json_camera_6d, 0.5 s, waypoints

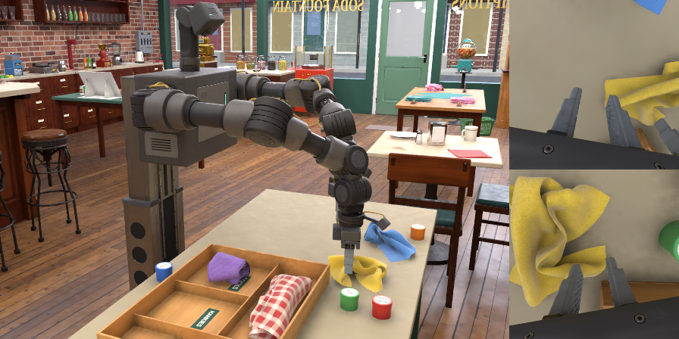R 249 256 1340, 0 96 26, -15 26 -95, 29. L 261 148 1490, 0 96 26, 32 25 -92, 31. Base. Camera 657, 0 -96 -26
{"right": {"position": [0.249, 0.256, 1.340], "rotation": [0.989, 0.042, -0.143, -0.149, 0.261, -0.954], "gripper": 0.029}, "left": {"position": [0.261, 0.148, 1.490], "rotation": [0.948, -0.087, 0.306, 0.318, 0.248, -0.915], "gripper": 0.031}, "base": [0.000, 0.000, 0.000]}

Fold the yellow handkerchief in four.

{"right": {"position": [0.250, 0.294, 1.350], "rotation": [0.990, 0.038, -0.132, -0.138, 0.261, -0.955], "gripper": 0.029}, "left": {"position": [0.263, 0.159, 1.494], "rotation": [0.825, -0.150, 0.545, 0.566, 0.216, -0.796], "gripper": 0.028}, "base": [0.000, 0.000, 0.000]}
